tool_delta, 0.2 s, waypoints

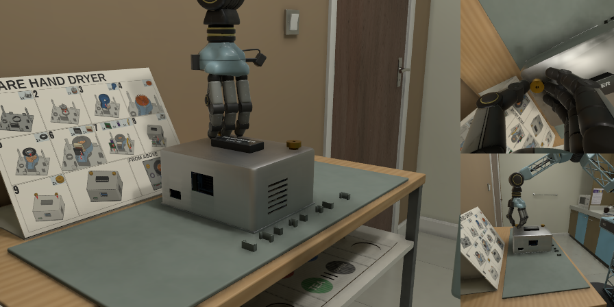R -19 188 1032, 0 100 1, 35 1 -94, 26, tips 0 -26 176, 30 24 178, 0 23 178, -30 23 178. Camera 339, 0 24 97, 100 1 0

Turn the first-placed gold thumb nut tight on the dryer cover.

R500499500500500539484t500505498i500497499m500497499r500498499
